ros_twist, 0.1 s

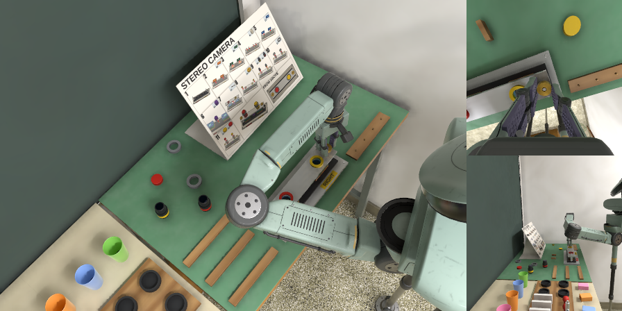R 472 -270 912, 0 0 -100, -59 -81 0, 25. Base. Camera 323 447 2007, 30 -45 -84, -91 -40 -11

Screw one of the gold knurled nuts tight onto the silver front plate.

twist: {linear: {x: 0.000, y: 0.000, z: 0.000}, angular: {x: -0.01, y: 0.01, z: -1.13}}
gripper: {position: 0.016}
cmd_vel: {linear: {x: 0.000, y: 0.000}, angular: {z: 0.00}}
